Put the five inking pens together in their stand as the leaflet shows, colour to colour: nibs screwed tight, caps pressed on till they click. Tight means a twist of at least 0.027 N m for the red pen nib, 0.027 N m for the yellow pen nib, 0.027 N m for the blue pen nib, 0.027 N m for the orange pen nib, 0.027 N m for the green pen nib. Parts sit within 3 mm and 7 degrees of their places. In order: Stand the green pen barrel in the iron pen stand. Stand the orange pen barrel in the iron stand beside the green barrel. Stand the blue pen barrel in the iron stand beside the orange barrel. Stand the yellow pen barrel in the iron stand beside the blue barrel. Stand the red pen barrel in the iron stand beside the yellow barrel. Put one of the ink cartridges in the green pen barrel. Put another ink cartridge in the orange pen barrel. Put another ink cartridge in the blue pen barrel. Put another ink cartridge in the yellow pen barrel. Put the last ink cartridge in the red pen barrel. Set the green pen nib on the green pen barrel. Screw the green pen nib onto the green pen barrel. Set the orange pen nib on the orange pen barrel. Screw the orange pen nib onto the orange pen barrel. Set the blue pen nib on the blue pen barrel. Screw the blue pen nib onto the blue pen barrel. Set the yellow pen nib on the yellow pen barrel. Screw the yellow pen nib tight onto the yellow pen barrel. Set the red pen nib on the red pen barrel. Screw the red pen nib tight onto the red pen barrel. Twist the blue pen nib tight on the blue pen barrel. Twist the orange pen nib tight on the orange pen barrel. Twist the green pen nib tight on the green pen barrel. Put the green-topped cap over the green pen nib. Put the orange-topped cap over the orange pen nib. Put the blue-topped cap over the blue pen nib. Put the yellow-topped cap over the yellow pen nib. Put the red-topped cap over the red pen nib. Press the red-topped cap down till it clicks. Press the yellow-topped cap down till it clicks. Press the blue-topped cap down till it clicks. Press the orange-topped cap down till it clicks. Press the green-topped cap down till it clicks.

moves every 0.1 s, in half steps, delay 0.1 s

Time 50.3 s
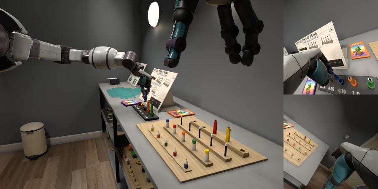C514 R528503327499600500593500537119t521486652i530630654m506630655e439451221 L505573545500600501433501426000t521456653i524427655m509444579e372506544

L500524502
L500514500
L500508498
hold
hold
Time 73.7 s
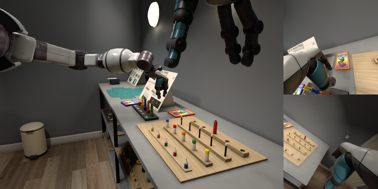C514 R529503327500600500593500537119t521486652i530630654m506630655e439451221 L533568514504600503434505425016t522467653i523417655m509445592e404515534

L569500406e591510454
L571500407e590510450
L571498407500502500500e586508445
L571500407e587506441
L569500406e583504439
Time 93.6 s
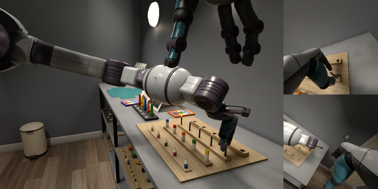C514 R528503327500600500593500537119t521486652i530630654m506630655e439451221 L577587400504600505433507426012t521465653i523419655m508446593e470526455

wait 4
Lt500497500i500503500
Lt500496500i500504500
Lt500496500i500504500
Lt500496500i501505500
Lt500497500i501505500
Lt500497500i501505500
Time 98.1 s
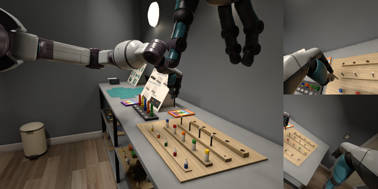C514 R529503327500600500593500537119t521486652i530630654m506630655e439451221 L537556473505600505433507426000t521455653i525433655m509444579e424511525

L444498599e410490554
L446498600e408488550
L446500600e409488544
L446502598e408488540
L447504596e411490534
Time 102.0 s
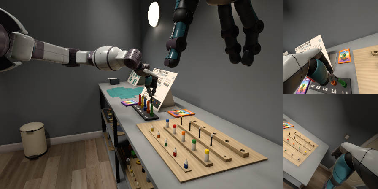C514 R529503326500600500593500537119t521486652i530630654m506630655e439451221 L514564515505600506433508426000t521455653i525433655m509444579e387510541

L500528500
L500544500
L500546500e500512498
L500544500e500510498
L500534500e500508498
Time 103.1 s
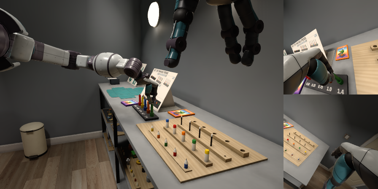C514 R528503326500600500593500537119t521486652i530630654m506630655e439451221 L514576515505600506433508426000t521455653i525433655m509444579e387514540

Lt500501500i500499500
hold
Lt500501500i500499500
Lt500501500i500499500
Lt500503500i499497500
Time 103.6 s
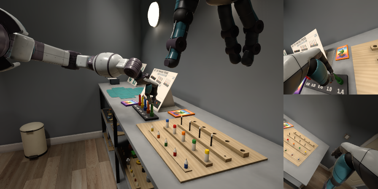C514 R528503326500600500593500537119t521486652i530630654m506630655e439451221 L514576515505600506433508426000t521456653i525431655m509444579e387514540

Lt501507500i499491499m500502503
Lt501510500i499489500m500501504
Lt500507500m500501509
Lt500502500m500499506
Lm500500503
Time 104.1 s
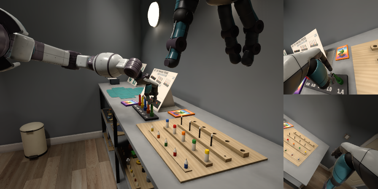C514 R529503326500600500593500537119t521486652i530630654m506630655e439451221 L514576515505600506433508426013t521466653i523420655m509446586e387514540

Lm500500503
Lm500500503
hold
Lm500500503
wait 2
L500484500m500500502
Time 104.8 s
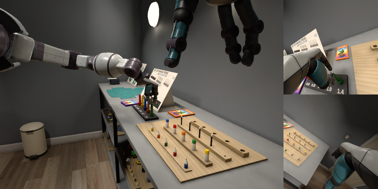C514 R529503326500600500593500537119t521486652i530630654m506630655e439451221 L514576515505600506433508426012t521465653i523419655m509445592e387514540

L500468498
L505454493
L511456479
L529464451
L546476426e574500478
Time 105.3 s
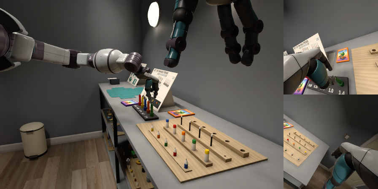C514 R528503327500600500593500537119t521486652i530630654m506630655e439451221 L516567511505600506434508426012t521465653i523419655m509445593e391512539

L557490407e591506468
L560494401e594510462
L558500399e595514456
L558500401e593514452
L558502403e592514448
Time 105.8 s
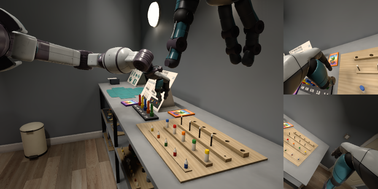C514 R529503326500600500593500537119t521486652i530630654m506630655e439451221 L531566487505600506434508426012t521465653i523419655m509445593e414514530

L558502401e590514444
L560504401e587512439
L560502401e586510435
L560504401498500500500e582508430
L558508401e578508428
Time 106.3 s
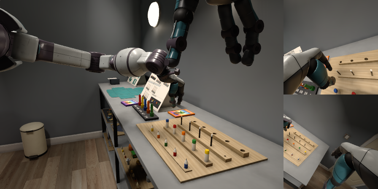C514 R529503326499600500593501537119t521486652i530630654m506630655e439451221 L545566462505600506434507426012t521465653i523419655m509445593e436517514

L558508403e575508423
L558510403e571508421
L558512403e570508417
L558514401e566508412
L556520403e561510409
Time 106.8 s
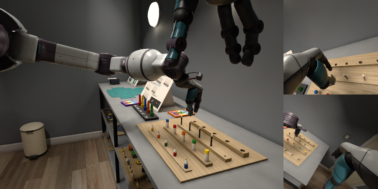C514 R528503327499600500593501537119t521486652i530630654m506630655e439451221 L560569437504600505434507426012t521465653i523419655m509445593e454519493

L555522409e553508410
L544530425e541512423
L534532444e526514441
L518532468e515514464
L510524483
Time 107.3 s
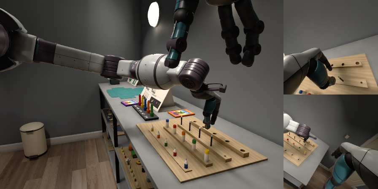C514 R529503326500600500593500537119t521486652i530630654m506630655e439451221 L570576420504600506433507426012t521465653i523419655m509445593e464522476

L503518496
L500510498
L500504500
hold
hold
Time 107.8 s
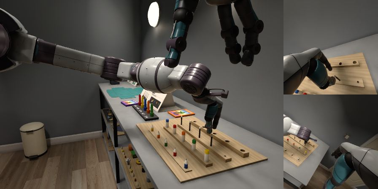C514 R529503327500600500593500537119t521486652i530630654m506630655e439451221 L570579419505600505433507426012t521465653i523419655m509445593e464523475

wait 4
L502512500
L502526500
L502534500500500502500
L502532500
L500526502
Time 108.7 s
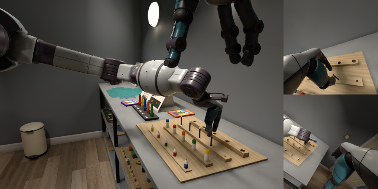C514 R529503327500600500593500537119t521486652i530630654m506630655e439451221 L571583419504600505433507426012t521465653i523419655m509445593e463526473

L498520500
L500510500
L500504500
hold
hold
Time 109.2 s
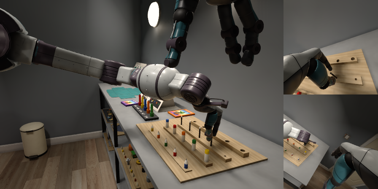C514 R529503326500600500593500537119t521486652i530630654m506630655e439451221 L571587419504600505433507426012t521465653i523419655m509445593e463527473

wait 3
L500500498
hold
L502500498
hold
hold
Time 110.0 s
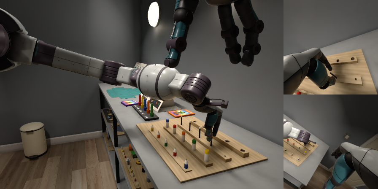C514 R529503326500600500593500537119t521486652i530630654m506630655e439451221 L571587419504600505433507426012t521465653i523419655m509445593e463527473

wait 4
Lt500497500i500504500
Lt500496500i500506500
Lt500496500i501506500
Lt500496500i501506500
Lt500497500i501506500
Lt500497500i501506500
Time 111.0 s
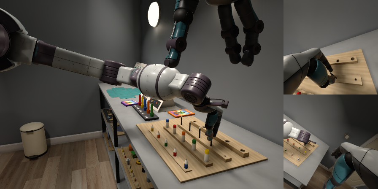C514 R529503326500600500593500537119t521486652i530630654m506630655e439451221 L571587419504600505433507426003t522460653i524427655m509445593e463527473

Lt500496500i501506500
Li500506500
Lt500496500
Lt500499499m500500499
Lt500494498i501506498m500500497
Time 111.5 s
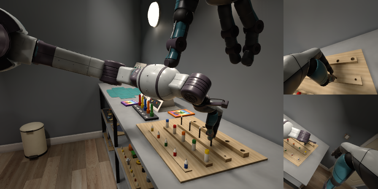C514 R528503326500600500593500537119t521486652i530630654m506630655e439451221 L571587419504600505433507426000t522457654i525434655m509445593e463527473

Lt501491497i502508497m500501496
Li501506497m500501496
Li500504498m500500496
Lt501491498m500500496
Lm500500496
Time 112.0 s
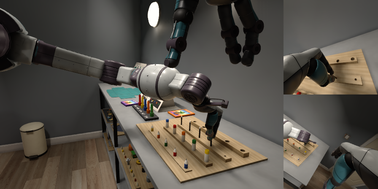C514 R529503326500600500593500537119t521486652i530630654m506630655e439451221 L571587419504600505433507426000t521458653i525437654m509446587e463527473

Lt502493498i500501499m500500496
L500498500t502495499i500499500m500500496
L500484500m500499499
L498464500t502494498e503478508
L495438505m500500502e504466517
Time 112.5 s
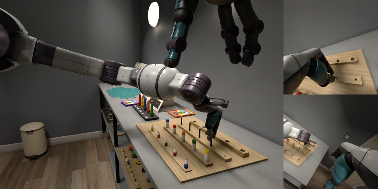C514 R529503327500600500593500537119t521486652i530630654m506630655e439451221 L571585419504600505433507426000t521459654i525437654m509445583e463526474

L490422517e500460528
L479418539t502493499e487462551
L465422564e472466571
L454438587t502492498e456474587
L446452598t502491498m500500499e447480592
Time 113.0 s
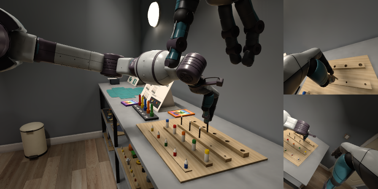C514 R529503326500600500593500537119t521486652i530630654m506630655e439451221 L566567428505600505433507426000t521459654i525437654m509446584e459517487

L444466601t502490497i500501499m500499498e439484593
L442474601t502490497m500499497e433488590
L444478603i500503499m500499497e430488585
L442482603m500500497e426490583
L442486603m500500498e423490578
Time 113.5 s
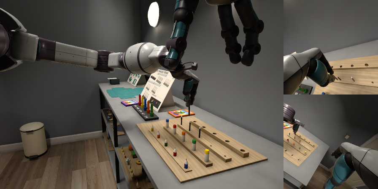C514 R529503326500600500593500537119t521486652i530630654m506630655e439451221 L552559454505600505433507426000t522458653i525437655m509444581e442514510

L442488603t502491498i500502499e417488576
L443488605t502492498i500501499e414488571
L443490605t502493498e412490565
L442494603t501495499i500499500m500500502e411490561
L442494603t501494499m500501503e410486556
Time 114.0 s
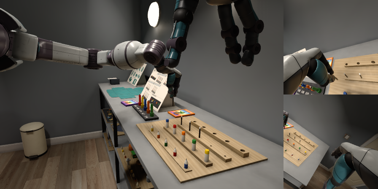C514 R528503327500600500593500537119t521486652i530630654m506630655e439451221 L537556480504600505433507426000t522458653i525437655m509445579e421511527

L442496603m500501504e406488552
L442494603i500500499e405488548
L442496603m500500502e403486543
L442498603e406486538
L443500605e405486533
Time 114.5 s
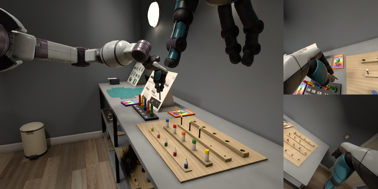C514 R528503327500600500593500537119t521486652i530630654m506630655e439451221 L523555506504600505433507426000t521458654i525437655m509446584e397508538

L444504601m500500501e407488528
L450510588e418490521
L460512569e438492514
L476516545
L487516524
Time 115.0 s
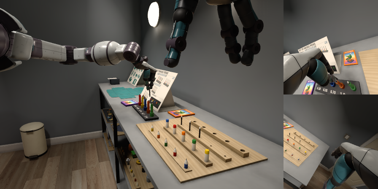C514 R528503327500600500593500537119t521486652i530630654m506630655e439451221 L510557527504600505433507426000t521458654i525437655m509446585e379506543

L495516509500502500500
L499512504
hold
hold
hold
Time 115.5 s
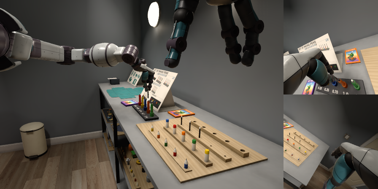C514 R529503327500600500593500537119t521486652i530630654m506630655e439451221 L509559530504600505433507426000t521458654i525437655m509445585e378506543

hold
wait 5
L502502502498500502500
L505504505495500507500
L507506505493500509500
L506510503
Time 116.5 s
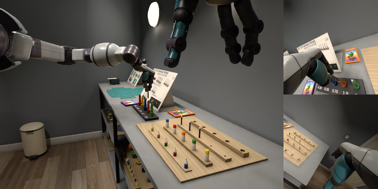C514 R528503326500600500593500537119t521486652i530630654m506630655e439451221 L510560530501600502433502426000t521458654i525437655m509445585e380506543

L502512500
L500512500
L500508500
L500508500
L500506498
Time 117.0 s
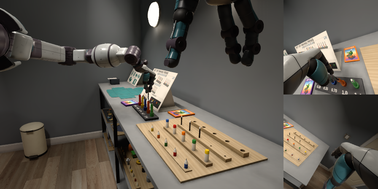C514 R528503326500600500593500537119t521486652i530630654m506630655e439451221 L510563530500600501433501426000t521458654i525437655m509445585e380507543

L500508498
L500506500
L500506500
L500504500
L500504500
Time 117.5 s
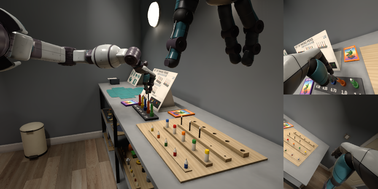C514 R528503326500600500593500537119t521486652i530630654m506630655e439451221 L510564530500600501433501426000t521458654i525437655m509445585e380508543

hold
hold
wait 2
L500514500
L500528500
L500542500
